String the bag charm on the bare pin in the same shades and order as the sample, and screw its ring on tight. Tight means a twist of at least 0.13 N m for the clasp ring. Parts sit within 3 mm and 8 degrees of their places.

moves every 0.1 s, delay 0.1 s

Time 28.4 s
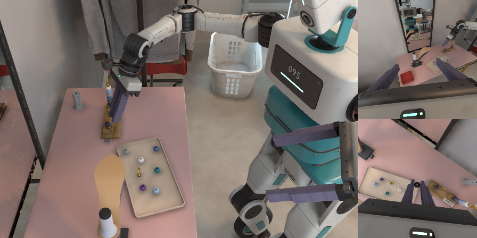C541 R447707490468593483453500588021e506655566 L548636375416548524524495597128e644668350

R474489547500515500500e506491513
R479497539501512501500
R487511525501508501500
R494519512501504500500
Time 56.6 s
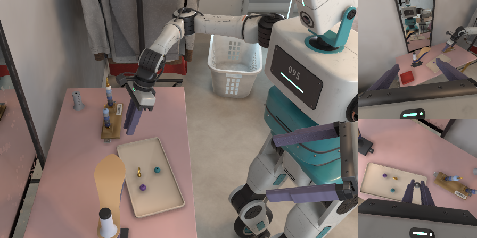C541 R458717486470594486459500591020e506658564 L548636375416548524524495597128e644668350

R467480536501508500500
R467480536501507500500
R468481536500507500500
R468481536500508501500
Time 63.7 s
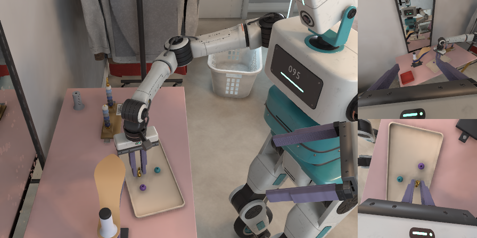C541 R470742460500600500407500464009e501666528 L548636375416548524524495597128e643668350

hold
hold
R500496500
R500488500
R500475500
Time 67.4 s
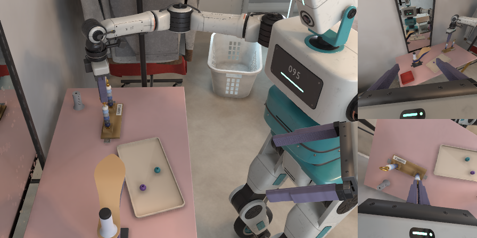C541 R436709513500600500534500406005e501648551 L548636375416548524524495597128e644668350

R500502500
R500504500
R500505500
R500505500
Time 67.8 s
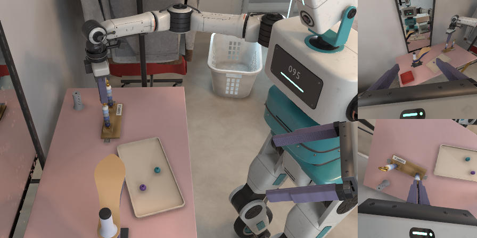C541 R436710513500600500534500406005e501649551 L548636375416548524524495597128e644668350

R500504500
R500503500500501500500
R500502500500511500500
R500502500500524500500
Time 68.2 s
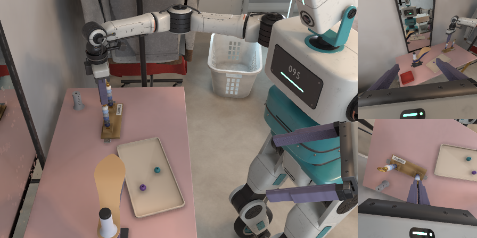C541 R436711513500600500531500405005e501649551 L548636375416548524524495597128e643668350

R500502500500539500500
R500502500500550500500
R500502500500554500500
R500502500500555500500
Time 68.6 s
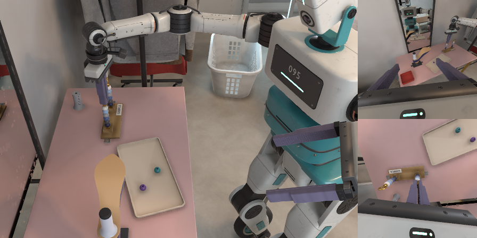C541 R436711513500600500470500405005e501650551 L548636375416548524524495597128e643668350

R500502500500555500500
R500502501500555500500
R500502501500556500500
R500502501500556500500
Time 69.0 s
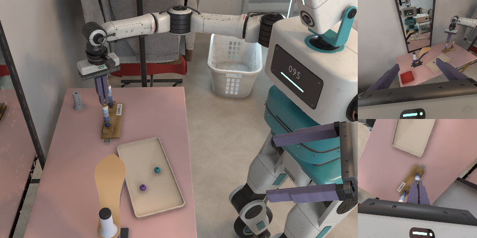C541 R436711513500600500409500458005e501650551 L548636375416548524524495597128e643668350

R500502501500555500500
R501502501500555500500
R501502501500556499500
R500502501500556499500
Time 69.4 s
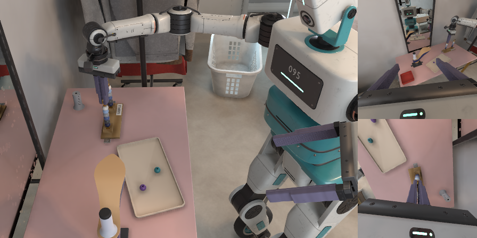C541 R436711513499600500408499538005e501651551 L548636375416548524524495597128e643668350

R500502500501555499500
R501502500501555499500e500497499
R501502501500555500500
R501502501500555499500
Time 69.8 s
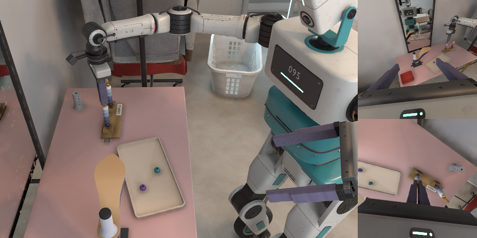C541 R436711513499600500466500594005e501650551 L548637375416548524524495597128e644668350

R501502500500556499500
R501502500500556499500
R501502500500555499500
R501502500500555499500
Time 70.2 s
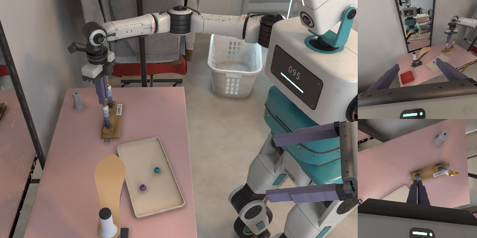C541 R436711513499600500547500588005e501651551 L548636375416548524524495597128e644667350

R501502499500555499500
R501502499499555499500
R501502499499556500500
R501502499499556500500
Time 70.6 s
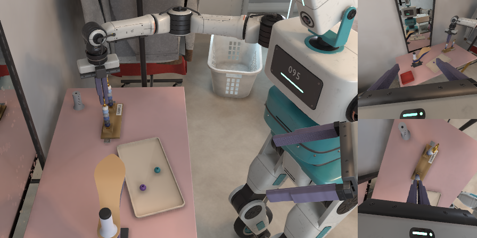C541 R436711514500600500597500525005e501651551 L548636375416548524524495597128e644668350

R501502499499555499500
R500502499499553499500
R500502499500544500500
R500502499500532500500
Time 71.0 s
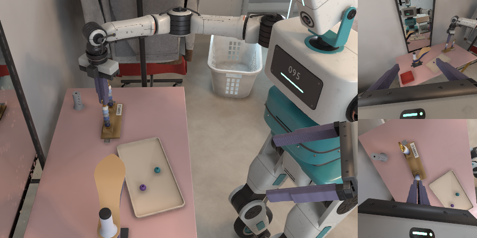C541 R436711513500600500586500448005e501652551 L548636375416548524524495597128e644668350

R500502500499518500500
hold
hold
hold
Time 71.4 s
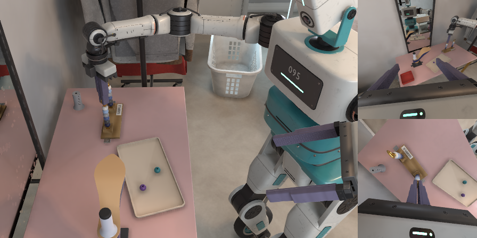C541 R436711514500600500572500431005e501652551 L548636375416548524524495597128e644668350

R500502499500500500532
hold
hold
hold
hold
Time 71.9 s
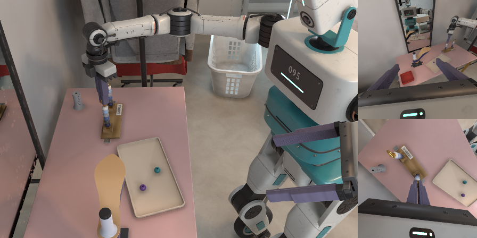C541 R436711513500600500572500431006e501652551 L548636375416548524524495597128e644668350

hold
hold
hold
R500500500500493500500
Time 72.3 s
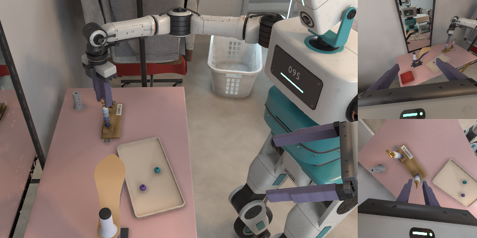C541 R436712513500600500572500431037e501652551 L548636375416548524524495597128e644667350

R500500500500481500500
R500499500500467500500
R500499500500455500500
R500500500500448500500
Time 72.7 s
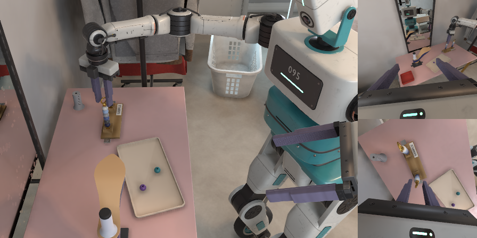C541 R436712513500600500592500462037e501652551 L548636375416548524524495597128e644667350

R500500500500446500500
R500500500500446500500
R500500500500445500500
R500500500500445500500
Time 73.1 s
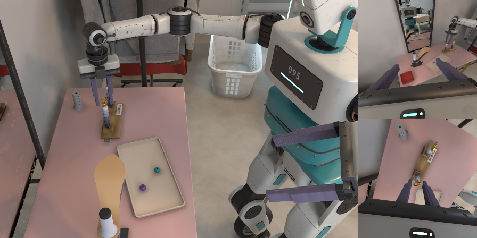C541 R436712513500600500591500541037e501652551 L548636375416548524524495597128e644668350

R500500500500445500500
R500500500500445500500
R500500500500446500500
R499500500500446500500
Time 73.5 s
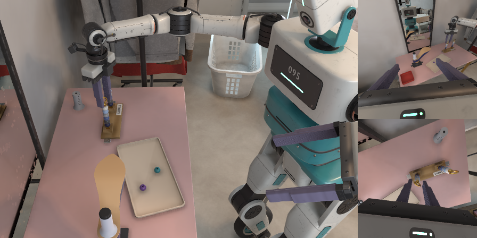C541 R436712513500600500531500595037e501651551 L548636375416548524524495597128e644668350

R499500500500445500500
R500500500500445500500
R500500500500445500500
R500500500500446500500
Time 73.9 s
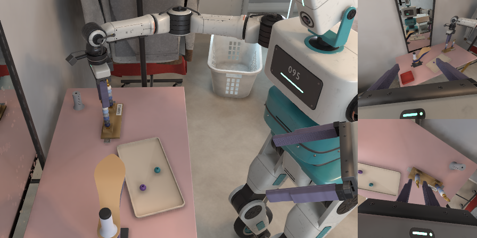C541 R436712513500600500450500587037e501651551 L548636375416548524524495597128e644668350

R500500500500446500500
R500500500500445500500
R500499500500445500500
R500499500500446499500
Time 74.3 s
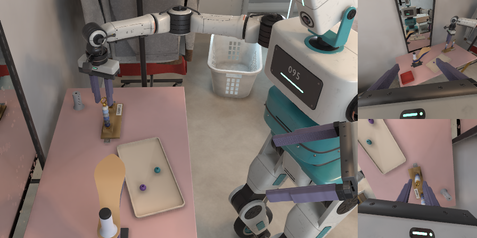C541 R436712513500600501402499522037e501650551 L548636375416548524524495597128e644668350

R500500500500446499500
R500500500500445500500
R500500500500445500500
R500500500500445500500
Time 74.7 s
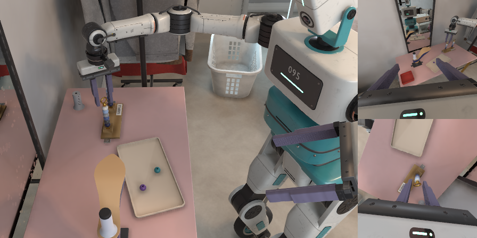C541 R436711513500600500418500443037e501650551 L548636375416548524524495597128e644668350

R500500500500445500500
R500500501500446500500
R500500500500446500500
R500500500500451500500
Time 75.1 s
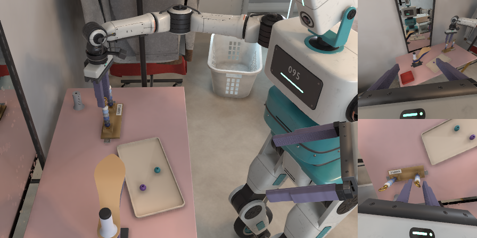C541 R436711513499600500487500401037e501650551 L548636375416548524524495597128e644668350

R500500500500461500500
R500500500500474500500
hold
R500500500500498500500
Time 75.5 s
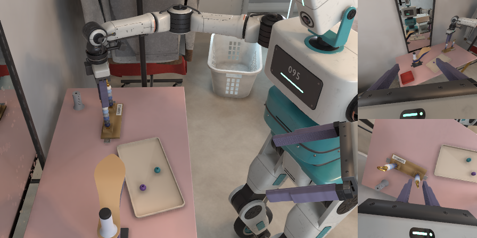C541 R436711513500600500537500407037e501650552 L548636375416548524524495597128e644668350

hold
R500500500500500500464
hold
hold
hold
